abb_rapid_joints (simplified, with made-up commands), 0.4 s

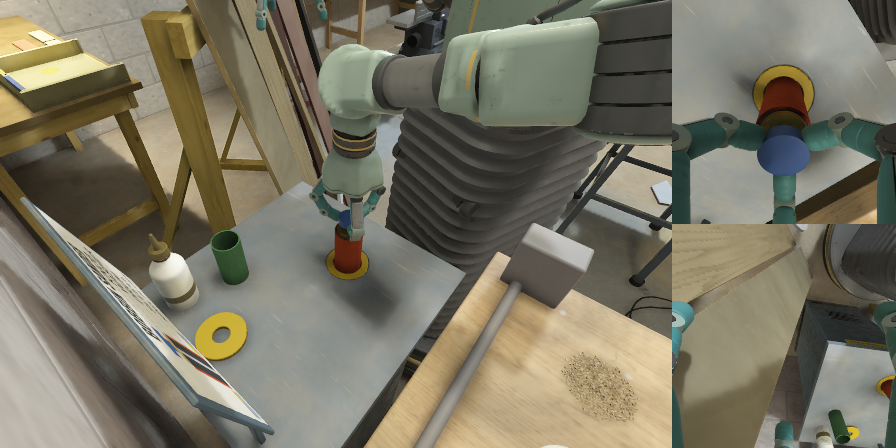R joints -9 134 11 118 -74 83 95, 359 -363 305, 0 0 -100, 0 100 0, 142, tips 0 -82 147, 71 41 147, -71 41 147. L joints 104 24 -114 109 -107 81 -113, 450 88 104, 0 0 -100, -99 -16 0, 30, tips 0 23 132, 20 -12 132, -20 -11 131. Torso joints 263. Base. Camera 677 446 523, -35 -62 -71, -88 48 1
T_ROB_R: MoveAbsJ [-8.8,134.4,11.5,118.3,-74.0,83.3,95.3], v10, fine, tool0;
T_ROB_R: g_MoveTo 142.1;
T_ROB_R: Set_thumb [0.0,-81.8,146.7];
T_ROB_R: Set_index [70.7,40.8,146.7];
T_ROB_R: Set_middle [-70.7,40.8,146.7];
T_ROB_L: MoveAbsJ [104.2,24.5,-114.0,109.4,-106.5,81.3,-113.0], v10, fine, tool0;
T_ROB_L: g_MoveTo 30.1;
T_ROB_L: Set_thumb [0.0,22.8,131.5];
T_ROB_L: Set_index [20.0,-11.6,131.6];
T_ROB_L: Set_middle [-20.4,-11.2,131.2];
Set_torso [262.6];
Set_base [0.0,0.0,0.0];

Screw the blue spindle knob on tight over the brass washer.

T_ROB_R: MoveAbsJ [-8.8,134.5,11.5,118.2,-74.0,83.2,95.3], v10, fine, tool0;
T_ROB_L: MoveAbsJ [107.1,23.2,-117.9,109.4,-103.0,77.1,-165.4], v40, fine, tool0;
T_ROB_L: g_MoveTo 32.3;
T_ROB_L: Set_thumb [0.0,24.7,131.8];
T_ROB_L: Set_index [21.4,-12.2,132.1];
T_ROB_L: Set_middle [-22.1,-11.9,131.6];
Set_base [-0.2,0.0,0.0];
